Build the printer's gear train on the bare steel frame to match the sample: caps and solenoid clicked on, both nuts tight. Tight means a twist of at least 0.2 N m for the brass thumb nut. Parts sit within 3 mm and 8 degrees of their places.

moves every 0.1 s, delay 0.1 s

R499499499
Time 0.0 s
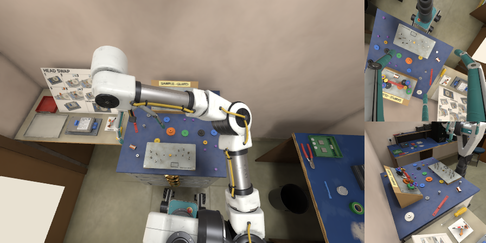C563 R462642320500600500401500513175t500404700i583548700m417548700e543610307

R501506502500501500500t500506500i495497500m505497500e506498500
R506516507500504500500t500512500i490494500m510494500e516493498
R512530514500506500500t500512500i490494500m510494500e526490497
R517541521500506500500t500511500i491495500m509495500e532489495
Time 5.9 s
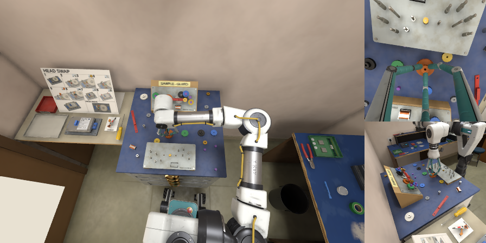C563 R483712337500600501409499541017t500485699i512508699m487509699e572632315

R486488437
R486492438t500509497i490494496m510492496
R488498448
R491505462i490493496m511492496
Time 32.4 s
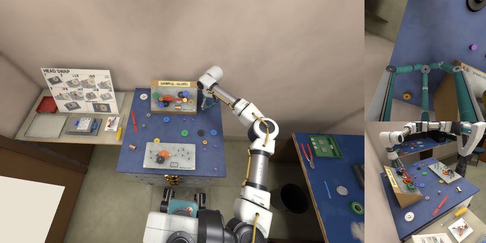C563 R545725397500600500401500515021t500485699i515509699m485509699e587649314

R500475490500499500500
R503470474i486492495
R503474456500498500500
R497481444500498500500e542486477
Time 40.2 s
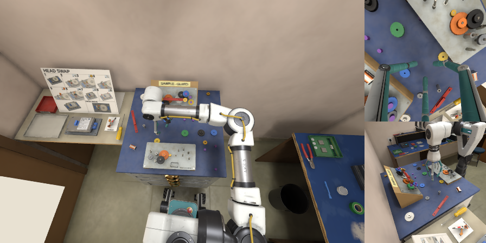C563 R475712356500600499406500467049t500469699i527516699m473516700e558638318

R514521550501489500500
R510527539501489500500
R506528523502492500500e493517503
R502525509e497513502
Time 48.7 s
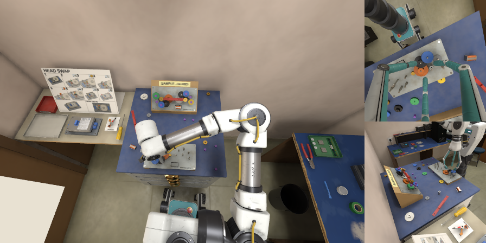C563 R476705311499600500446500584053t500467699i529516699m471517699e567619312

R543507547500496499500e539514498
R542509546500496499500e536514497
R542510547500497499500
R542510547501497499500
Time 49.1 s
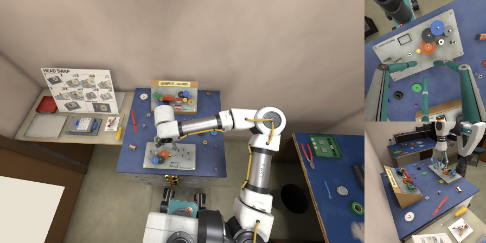C563 R491708328500600499442500582053t500467699i529516699m471517699e580623310

R541513546501496500500
R539517544501496500500
R532525535500496499500e518520498
R524532526501496499500e511520501
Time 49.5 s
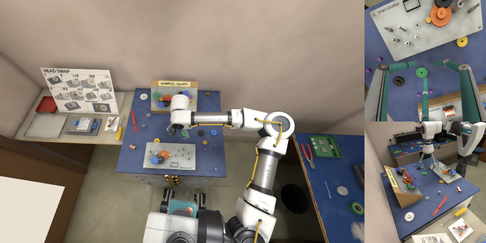C563 R505714344499600499439500579053t500467699i529516699m471517699e589630309

R512533514e507518502
R504527506
R500516501
R499507499
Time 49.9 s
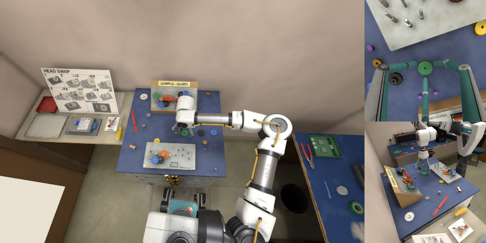C563 R508725348500600500437500577053t500467699i529516699m471517699e590636310

hold
Rt500499501
Ri501500501m500500501
Rt500502501i499499501m501499501
R498500499t500505500i496498500m504497500
R498500499i496497500
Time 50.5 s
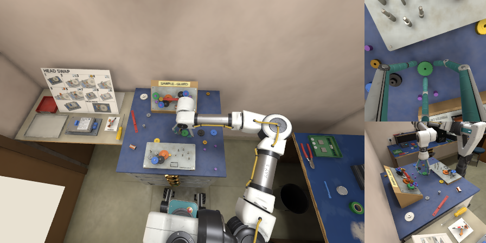C563 R508725348500600500437500577051t500468700i528516700m472516700e591636311

Rt500506500i495497500m505497500
Rt500505500i496498500m504498500
Rt500505500i496498500m504498500
Rt500506500i496497500m505497500
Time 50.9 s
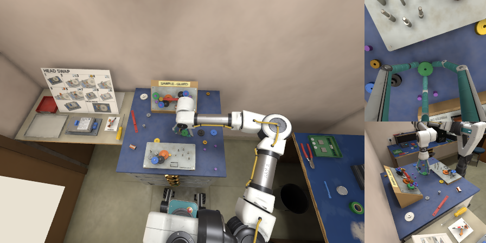C563 R508725348500600500437500577040t500474700i523514700m476514700e590636311

Rt500501500i500499500m500499500
Rt500505498i495497498m505496498
Rt500509497i489494496m511493496
Rt500512496i485492495m515491495
Rt500511497
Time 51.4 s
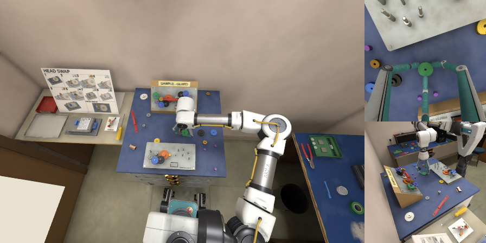C563 R508725348500600500437500577038t500476699i522513699m477514699e590636311

R498497498500499500500i487492496
R496487497500496500500
R490475494500491500500
R478469486500486500500
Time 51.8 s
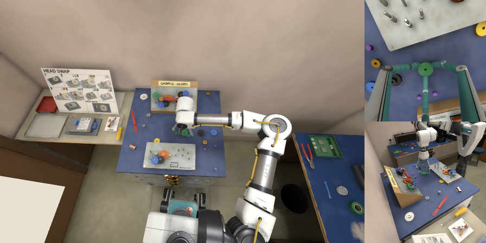C563 R507722347500600500433500575037t500476699i522513699m477514699e590635310

R465471477500482500500
R455478471499479500500e470487507
R450484469499478500500
R449488468500478500500
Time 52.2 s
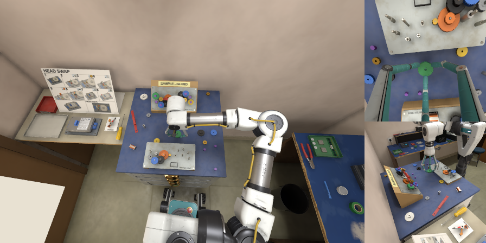C563 R493713338500600500418500557037t500476699i522513699m477514699e580630312

R449488467500479500500
R450489467500479500500
R450489468500479500500
R450490468500478500500
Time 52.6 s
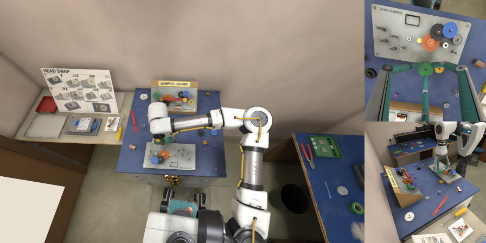C563 R476710327500600500406500533037t500476699i522513699m477514699e566628315

R451492468500479500500e457499503
R458498472500480501500e463501502
R468505479500483501500
R482506488
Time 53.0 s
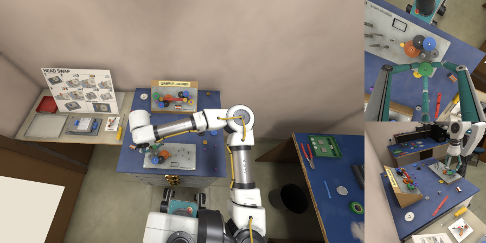C563 R462709318500600500400500509037t500476699i522513699m477514699e553628316

R492503495500495500500
hold
hold
hold
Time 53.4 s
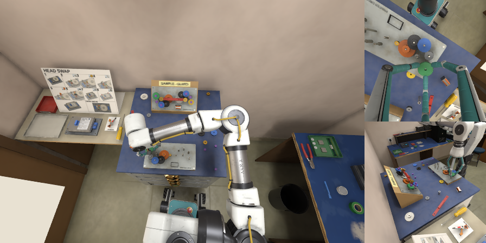C563 R460710317500600500400500505037t500476699i522513699m477514699e551629316

R500501499
R501502498
R501504498
R501504499
R500504499
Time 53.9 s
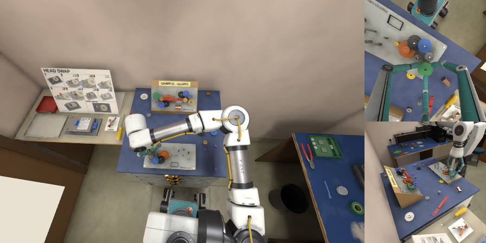C563 R460711316500600500400500505037t500476699i522513699m477514699e552629316

R499503499
R499502499
hold
Ri486493497m514490496
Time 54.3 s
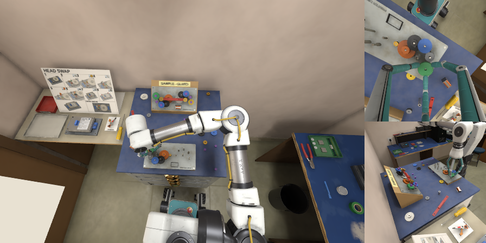C563 R460712316500600500400500505037t500476699i522513699m477514699e551630316

hold
hold
R499502499
R499505499
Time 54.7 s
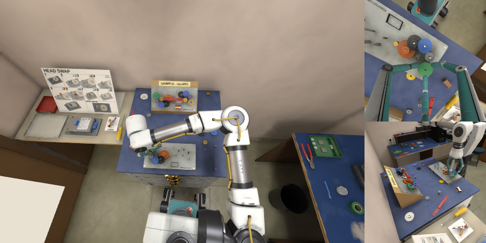C563 R460712316500600500400500505037t500476699i521514699m477514699e551630317

R499506499
R499505499
R499504499
R499503499
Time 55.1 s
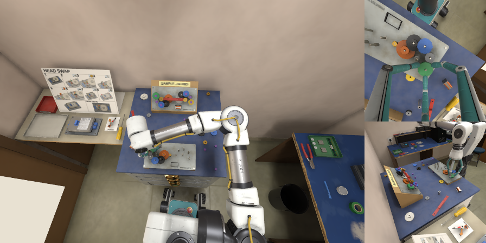C563 R460714316500600500400500505037t500476699i521514699m477513699e551631317

Rt500510498i487492496
hold
hold
Rt500508498i490494497m512494497
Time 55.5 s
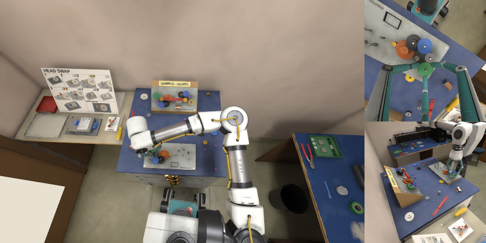C563 R460715316500600500400500505037t500476699i521513699m477513699e551632317

Rt500503499i497498499m504498499
Rt500499500i500501500m499500500
Rt500499500i501501500m499500500
Rt500498500i501501500m498501500
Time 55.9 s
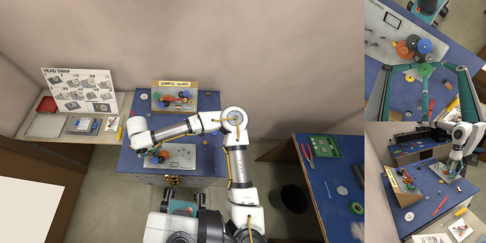C563 R460715316500600500400500505041t500475699i522514699m475514699e551632317

Rt500498500i502501500m498501500
Rt500498500
Rt500498500i502501500
R500498500i501500500m501499500
R502490502500498500500t500499500
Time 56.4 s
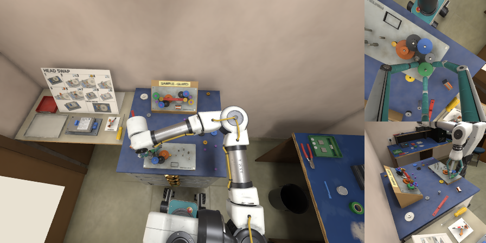C563 R460715316500600500400500505045t500472699i525516700m474515699e551632317

R507481508500496500500t500499500i501499500
R518481521500494500500
R529488533500492500500e529500500
R537497542500491500500e535506500
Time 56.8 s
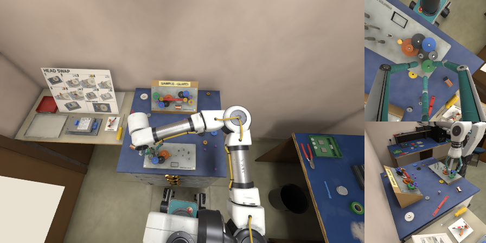C563 R464710321500600500400500500045t500471699i525515700m475514699e558630317

R539502545500490500500e533510500
R540505545500490499500e531512500
R540505545500490499500e529512499
R539506545500490499500e527511498
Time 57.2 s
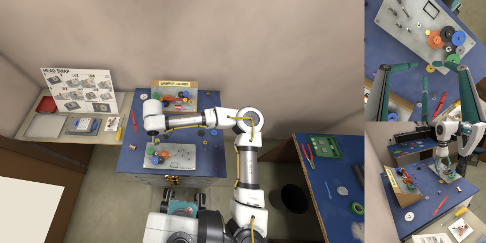C563 R478710336500600500401500488045t500471699i525515700m475514699e569633316

R539505545501490500500
R539506544501490500500
R539506545501490500500
R539507546501490499500
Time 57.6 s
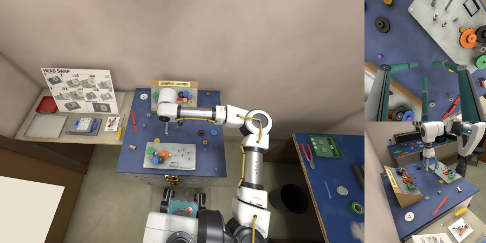C563 R492713353499600500403499475045t500471699i525515700m475514699e577638315

R538509543500490499500e511510499
R533516538501490499500
R526522530501491500500
R516526518501493500500
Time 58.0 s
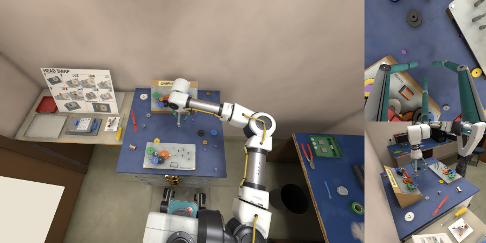C563 R505717368500600499407500463045t500471699i525515700m475514699e580642315

R507523508
R501515501
hold
hold
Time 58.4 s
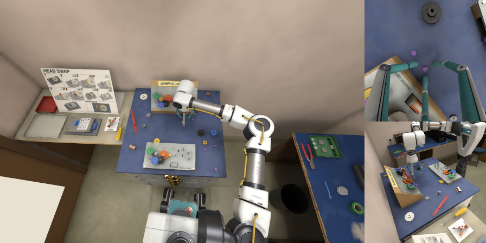C563 R508725371500600500409500459045t500471699i525515700m475514699e581646315

hold
R498499500t500502500i497499500m502499500
Rt500504500i496498500m504498500
Rt500504500i496497500m504498500
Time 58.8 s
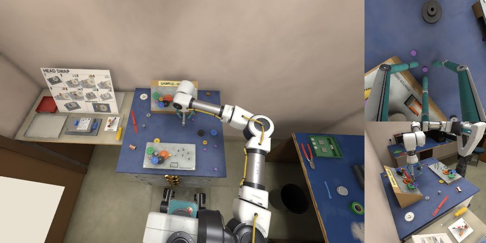C563 R508725372500600500409500459041t500473699i523514700m476513699e581646315

Rt500504500i496497500m504498500
Rt500504500i496497500m504498500
Rt500504500i496498500m504498500
Rt500504500i496498500m504498500
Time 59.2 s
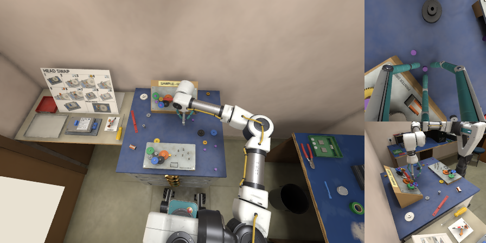C563 R508725372500600500409500459030t500478699i518510699m482511699e581646315

Rt500504500i496498500m504498500
Rt500504500i496498500m504498500
Rt500504500i496498500m504498500
Rt500504500i496498500m504498500
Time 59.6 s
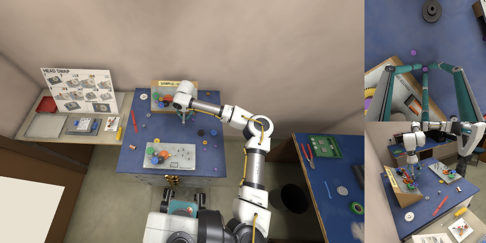C563 R508725372500600500409500459019t500483699i514508699m486508699e581646315

Rt500504500i496498500m504498500
Rt500504500i496498500m504498500
Rt500504500i496498500m504497500
Rt500499500i499500500m500499500
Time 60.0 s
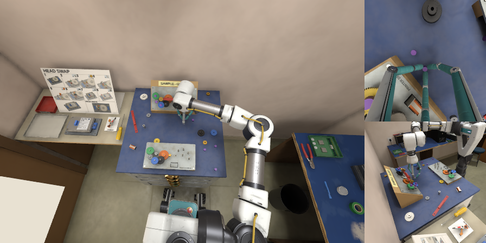C563 R508725372500600500409500459011t500487700i510506700m490506700e581646315

Rt500503499i495497498m505497498
Rt500508497i490494495m510494495
R498497499t500512496i486492494m514493494
R496487497i487492495
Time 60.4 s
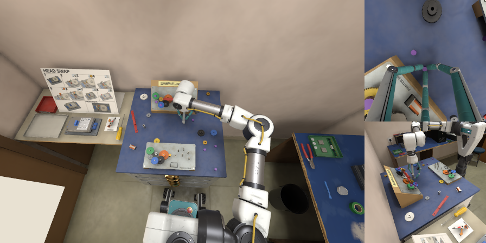C563 R508725372500600500409500459009t500488699i509506699m491506699e581646315

R492476492i488492495m512492495
R481471479e495482499
R470473466m511492495
R461479456
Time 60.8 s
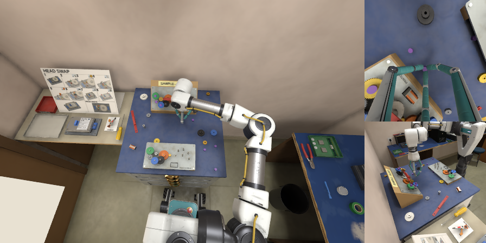C563 R503717366500600500409500459009t500488699i508506699m492506699e580641315

R458485452
R457489451
R457490451e479491503
R456490451e474489503
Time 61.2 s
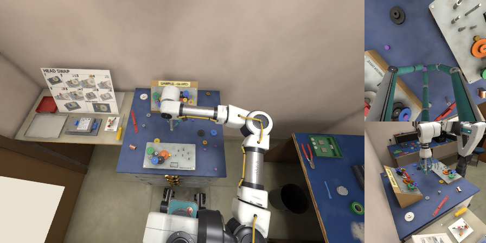C563 R488712349500600501409500459009t500488699i508506699m492506699e574637316

R456491451i489491495m511491495e473487502
R457491451
R457491451
R457491451
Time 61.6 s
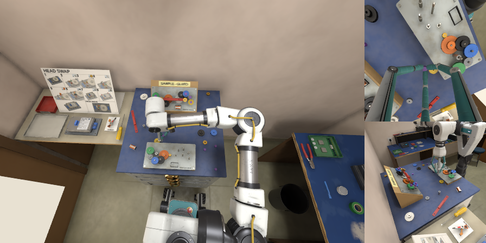C563 R473709332500600501409500459009t500488699i509505699m491505699e564633317

R458493453
R465499461
R475506470
R486507483
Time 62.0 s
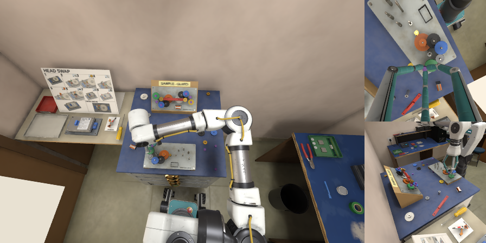C563 R461709318500600501409500459009t500488699i509505699m491505699e553632317

hold
hold
hold
R499500499
R498502499i490490495
